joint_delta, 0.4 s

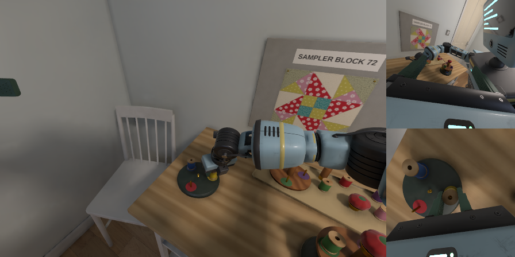R joints 111 36 -101 91 -111 64 56, 610 -189 844, 34 3 -94, 11 -99 1, 31. L joints 80 45 -7 120 -49 70 -12, 374 163 1277, -5 -100 -7, -99 4 12, 110. Torso joints 413. Base. Camera 197 -19 1339, 81 -18 -55, -22 -98 0

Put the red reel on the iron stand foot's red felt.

R500500500500500500500513 B500500500
